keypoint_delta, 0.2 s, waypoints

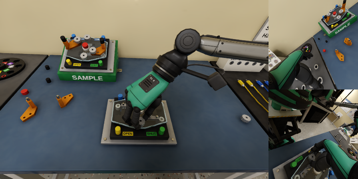R 36 312 208, -2 100 -2, -84 -3 -54, 17, tips 12 31 124, 25 62 125, 6 64 125, -10 40 62, -21 39 56. L -442 226 212, 0 100 0, 10 0 -100, 96, tips 15 12 123, 21 -106 124, 4 -106 125, -13 -107 122, -28 -104 102. Base. Head -16 32. Camera 380, 4 69 73, 100 -5 0

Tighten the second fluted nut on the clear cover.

R501499499485500490507501517t508532486i496483493m499484493r500500497l500500498 L500499501500501500500501500t500500500m500500500 B500500500 E499500
